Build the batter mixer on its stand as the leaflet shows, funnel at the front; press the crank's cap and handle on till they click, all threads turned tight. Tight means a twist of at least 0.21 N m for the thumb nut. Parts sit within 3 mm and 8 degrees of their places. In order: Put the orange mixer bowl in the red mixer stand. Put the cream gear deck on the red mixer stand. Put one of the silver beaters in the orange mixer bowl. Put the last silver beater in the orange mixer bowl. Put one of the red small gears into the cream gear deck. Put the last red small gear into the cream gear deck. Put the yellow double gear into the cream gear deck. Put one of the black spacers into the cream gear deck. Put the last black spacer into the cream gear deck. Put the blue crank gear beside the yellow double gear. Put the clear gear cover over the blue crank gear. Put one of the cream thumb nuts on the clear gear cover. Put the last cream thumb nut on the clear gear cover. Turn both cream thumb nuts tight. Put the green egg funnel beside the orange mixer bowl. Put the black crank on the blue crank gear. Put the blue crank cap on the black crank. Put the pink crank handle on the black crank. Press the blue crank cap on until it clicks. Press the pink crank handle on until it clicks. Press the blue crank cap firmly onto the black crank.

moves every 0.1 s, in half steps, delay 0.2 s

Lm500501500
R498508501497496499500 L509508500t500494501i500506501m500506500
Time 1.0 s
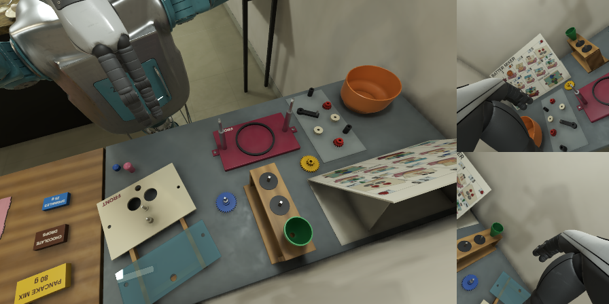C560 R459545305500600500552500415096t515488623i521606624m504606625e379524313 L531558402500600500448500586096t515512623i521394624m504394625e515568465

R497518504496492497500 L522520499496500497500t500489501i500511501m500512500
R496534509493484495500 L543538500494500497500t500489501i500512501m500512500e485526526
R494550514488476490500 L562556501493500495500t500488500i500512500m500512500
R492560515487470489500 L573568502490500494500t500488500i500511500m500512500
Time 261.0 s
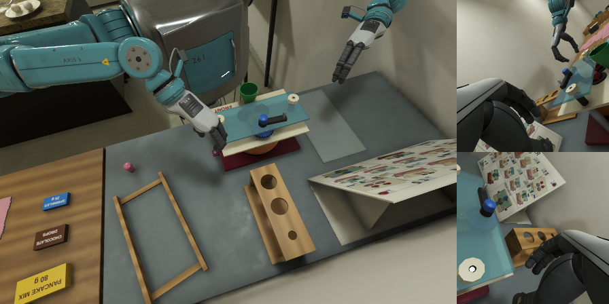C560 R470602317501600501579500439040t515519625i523574626m507574625e374552328 L563597363473587458548550572036t516479625i523428625m507428625e586569470

R400530487501494502500
R400530490501494502500
R398530495501494502500
R396530501499494503500
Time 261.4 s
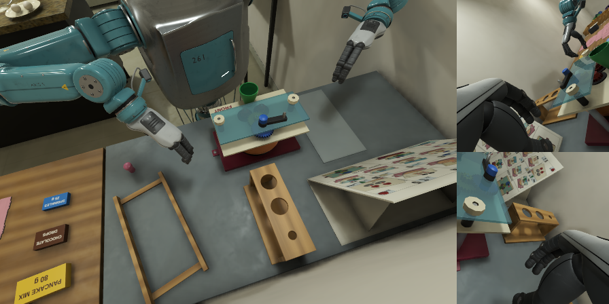C560 R449609314501600500582499443040t515519625i523574626m507574625e354567341 L563597363473587458548550572036t516479625i523428625m507428625e586569470

R398530504499494503500
R398528509501494502500e458576595
R397528511500494500500e469574600
R399530515500492500500e478566600
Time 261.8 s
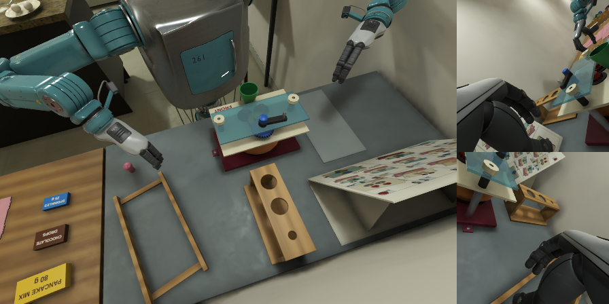C560 R427615314500600500584500446040t515519625i523574626m507574625e341583360 L563597363473587458548550572036t516479625i523428625m507428625e586569470

R401532514499492503500e486550593
R412536513499494503500e495540580
R424538511501496502500e499530566
R449534507501496502500
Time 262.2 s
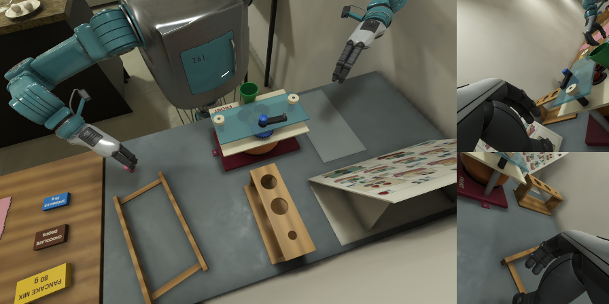C560 R406622317501600500587499451040t515519625i523574626m507574625e338595380 L563597363473587458548550572036t516479625i523428625m507428625e586569470

R472526503
R489516501
hold
hold
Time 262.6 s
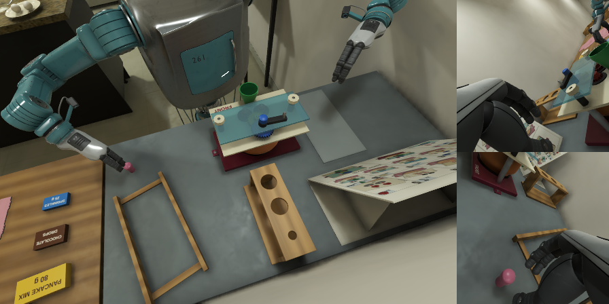C560 R396628319500600500588500453040t515519625i523574626m507574625e338597387 L563597363473587458548550572036t516479625i523428625m507428625e586569470

hold
R512512505
R523524508
R526534511
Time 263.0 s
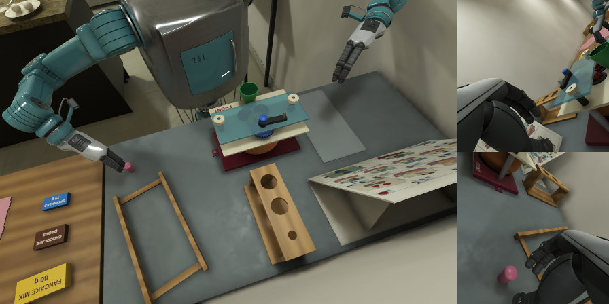C560 R398630320500600500588500453040t515519625i523574626m507574625e338597387 L563597363473587458548550572036t516479625i523428625m507428625e586569470

R523540508e504508503
R514536504e503510505
R505526502e504508503
R500516500
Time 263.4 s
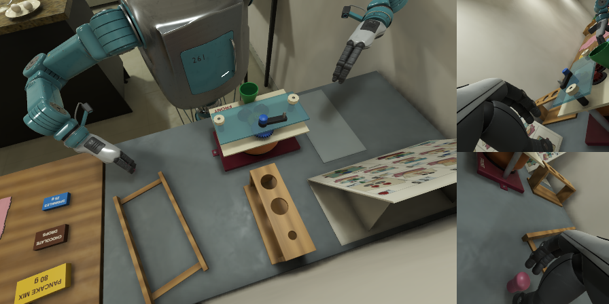C560 R402637321500600500588500453040t515519625i523574626m507574625e339598388 L563597363473587458548550572036t516479625i523428625m507428625e586568470

hold
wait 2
Rt500506500i500494500m500495500
hold
Rt500506500i500494500m500495500
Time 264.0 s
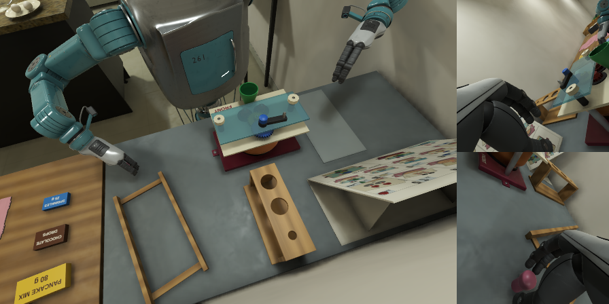C560 R402639321500600500588500452039t515520625i523574626m507574625e339599388 L563597363473587458548550572036t516479625i523428625m507428625e586569470

Rt500505500i500494500m500495500
Rt500505500i500494500m500495500
Rt500505500i500494500m500495500
Rt500500499i500499500m500495500
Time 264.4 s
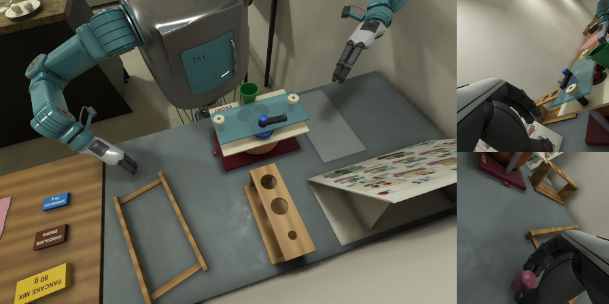C560 R402639321500600500588500452024t515527625i524566626m507567625e339599388 L563597363473587458548550572036t516479625i523428625m507428625e586569470

Rm500495500
Rt500505499i500496499m500499500
Rt501512498i499493498m499498499
Rt501515497i499492498m499497498
